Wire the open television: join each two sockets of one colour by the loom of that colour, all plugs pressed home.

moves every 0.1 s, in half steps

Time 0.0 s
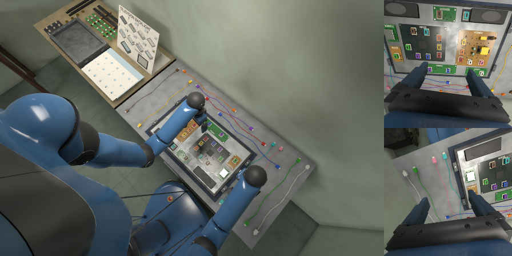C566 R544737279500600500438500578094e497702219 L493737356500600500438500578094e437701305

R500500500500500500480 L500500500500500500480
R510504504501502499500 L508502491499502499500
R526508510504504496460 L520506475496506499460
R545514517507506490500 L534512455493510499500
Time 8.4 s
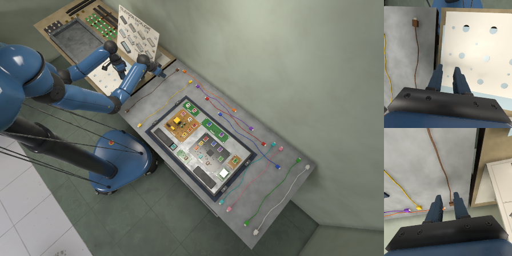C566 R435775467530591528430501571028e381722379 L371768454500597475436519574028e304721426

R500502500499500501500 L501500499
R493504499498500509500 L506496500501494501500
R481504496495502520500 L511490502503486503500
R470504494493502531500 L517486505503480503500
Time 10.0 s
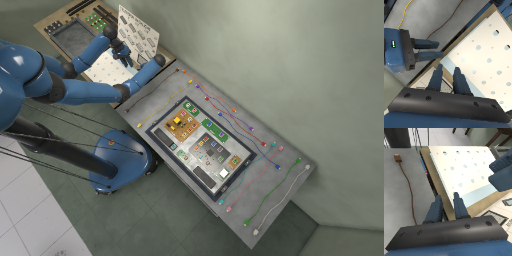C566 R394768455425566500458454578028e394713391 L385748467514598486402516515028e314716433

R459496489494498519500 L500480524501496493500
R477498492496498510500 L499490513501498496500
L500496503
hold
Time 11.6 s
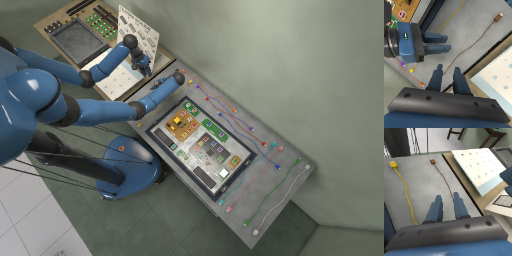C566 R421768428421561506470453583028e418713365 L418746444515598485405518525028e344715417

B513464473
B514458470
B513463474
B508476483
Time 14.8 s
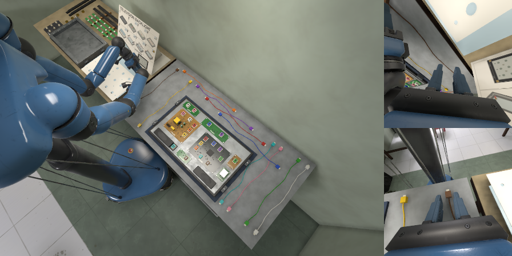C566 R378780412446567448431500572028e405710368 L400766463535591477509521597028e337725410

R484500496 L489506503
hold
L500500500
hold
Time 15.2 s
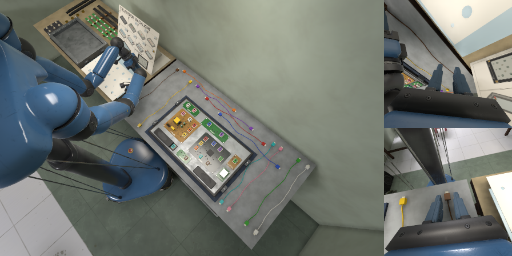C566 R377780411447567448430501571028e404710368 L399766463536591477512520597028e337725409

hold
hold
R491506486
R485514472501502501500
R488524475
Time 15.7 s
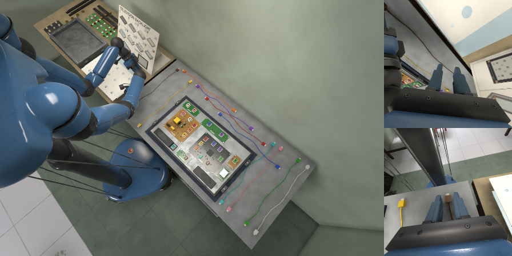C566 R375781408447567448430500572028e403713364 L399766463536591477511520597028e337725409

R494530489
R497528497
R500520500 L500500500
R501512501
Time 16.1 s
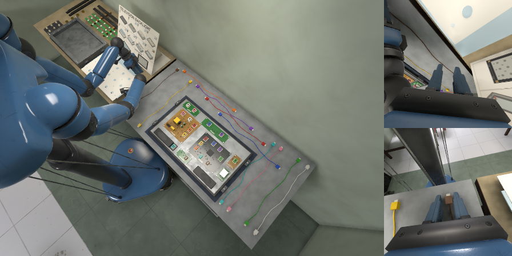C566 R375787407446567448430500572028e403712366 L399766463536591477511520597028e337725409

R500508500
hold
R500504500501500499500
hold
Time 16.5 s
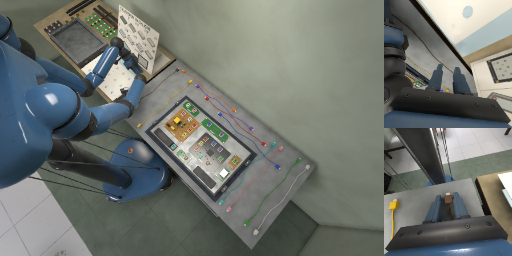C566 R375788407447567448430500572028e403711367 L399766463536591477511520597028e337725409

hold
R500504500500500500472
hold
hold
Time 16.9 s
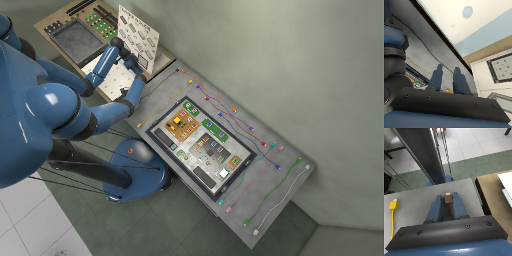C566 R375788407446567448431500572019e403711367 L399766463536591477511520597028e337725409

hold
hold
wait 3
R503490506 L504502498505506494500
R510474512 L511506494512512487500
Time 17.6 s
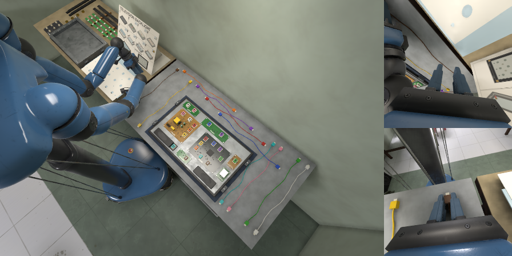C566 R375787407446567448430500572017e403711367 L399766463536591477512519597028e336725409

R517460511502506504500 L521508486520516481500
R521458503503514508500 L535508480526516478500
R524464489508524515500 L563504482532502478500
R525470476514534521500 L587500488530486479500
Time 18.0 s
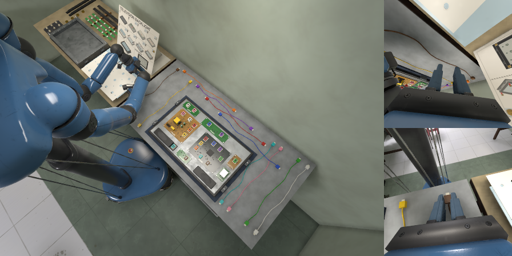C566 R379779409440566454436495577017e407717358 L405768460547587488524501597028e332727401

R524476474516534518500 L595498503523468484500
R522476479515528511500 L593502518514456488500
R518480487513522504500 L583504528505450488500
R517486491511516500500 L574506535500448489500
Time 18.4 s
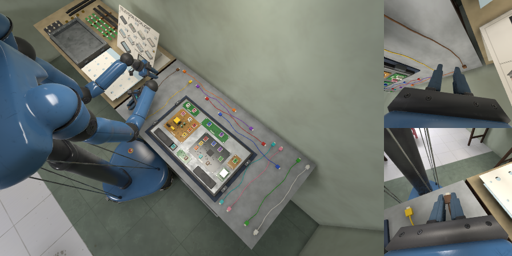C566 R384774404426563477457480588017e408724340 L426768461556582514498484599028e335727399

R514490494510512495500 L570510543497450486500
R515492495507508493500 L570514548495450485500
R517494497507506490500 L570520560495450485500
R520496499507506490500 L572522569497452483500
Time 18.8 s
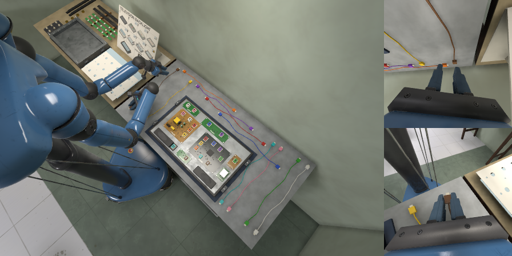C566 R387772403427567488463476590017e407726333 L441771471555577533460489591028e346724406

R520500499507504490500 L562522568497458483500
R518500501505500491500 L549518562495466485500
R513500501504500493500 L536512550497474489500
R508500500 L525508534498482493500
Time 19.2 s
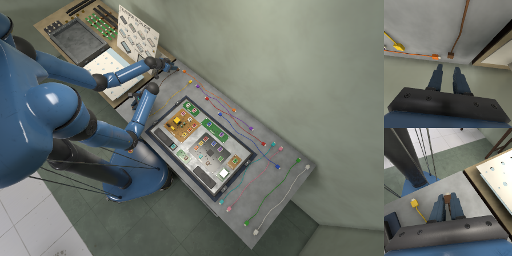C566 R392771403432573493463474589017e407726331 L454776485552572546436498576028e360718414

R503500497500500497500 L513502518498490496500
hold
hold
R500500500
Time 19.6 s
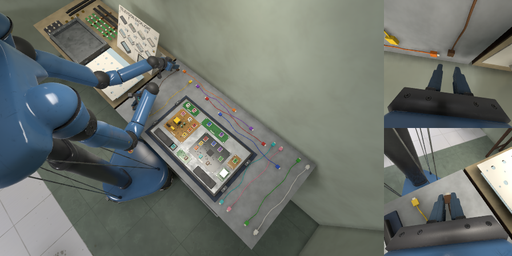C566 R392771403433574493463475589017e407726331 L457776488551571549431500572028e362716416

hold
hold
hold
L499520501
L500540503
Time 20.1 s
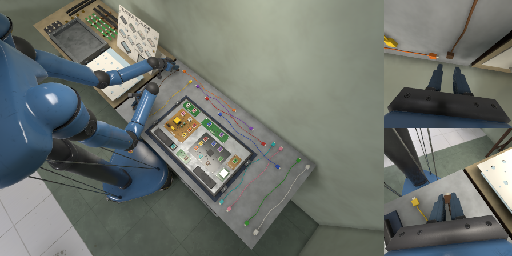C566 R392772403433574493463475589017e407726331 L456780488551571549431500572028e363716416

L500544503
L500536503
L500528500
L500518500
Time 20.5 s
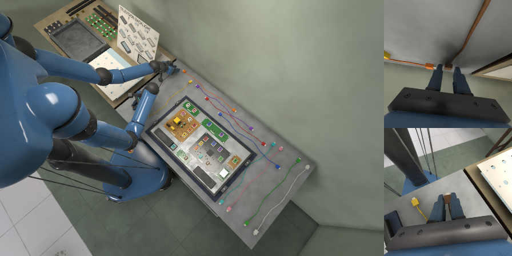C566 R392772403433574493463475589017e407726331 L457787489551571549431500572028e366713418

L499512499500502500500
L500506500
L500506500500500500500
hold
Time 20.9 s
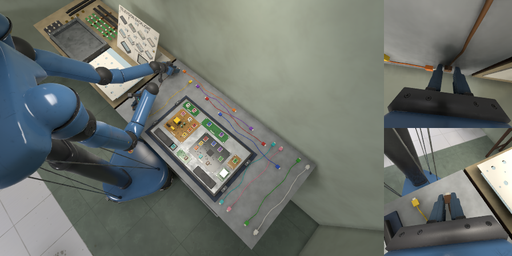C566 R392771402433574493463475589017e407726331 L457788489552570549431500573028e367712419

hold
L500506500500500500472
hold
hold
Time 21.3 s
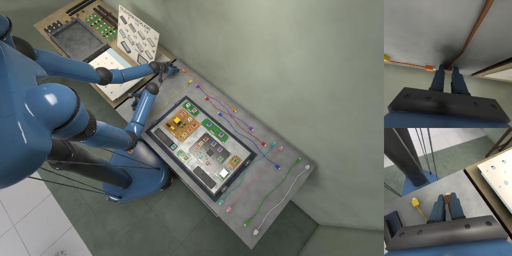C566 R392771402433574493463475589017e407726331 L457788489552570549431500573018e367713419

hold
L500506500499500501500
hold
hold
